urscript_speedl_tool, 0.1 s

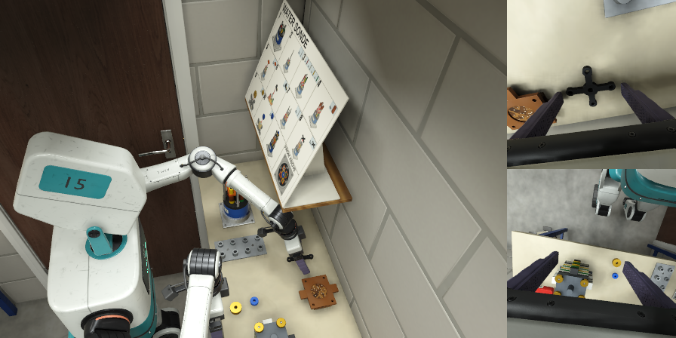R -98 992 436, 0 100 0, -25 0 97, 128. L 178 1235 768, 34 94 5, -15 0 99, 115. Base. Camera 1254, 0 72 70, 100 -1 0

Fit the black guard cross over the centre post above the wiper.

speedl(in_tool([0.000, 0.000, 0.000, 0.00, 0.00, 0.00]), a=5) # right
rq_move(0) # right
speedl(in_tool([0.001, 0.002, 0.003, 0.00, 0.00, 0.00]), a=5) # left
rq_move(106) # left
set_base([0.000, 0.000, 0.00])
